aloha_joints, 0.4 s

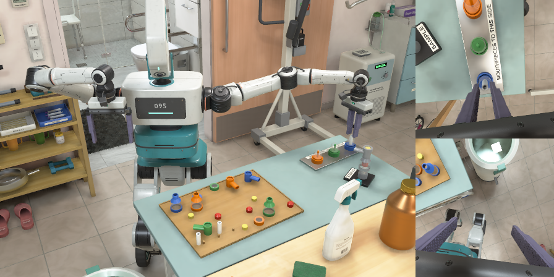R joints 133 44 -95 116 -51 98 -106, 321 -160 226, 0 0 -100, 1 -100 0, 128. L joints 65 115 -72 40 -79 94 -129, 20 822 90, 0 0 -100, -83 -55 0, 25. Torso joints 243. Base. Camera 1713 281 1030, -87 -5 -50, -5 100 -2
[1.136, 2.010, -1.261, 0.706, -1.385, 1.648, -2.255, 0.19, 2.325, 0.761, -1.662, 2.031, -0.890, 1.710, -1.857, 1.00, 0.243, 0.000, 0.000, 0.000]

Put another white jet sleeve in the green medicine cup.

[1.092, 2.136, -1.157, 1.085, -1.349, 1.684, -1.973, 0.22, 2.324, 0.760, -1.662, 2.031, -0.890, 1.710, -1.856, 1.00, 0.243, 0.000, 0.000, 0.000]
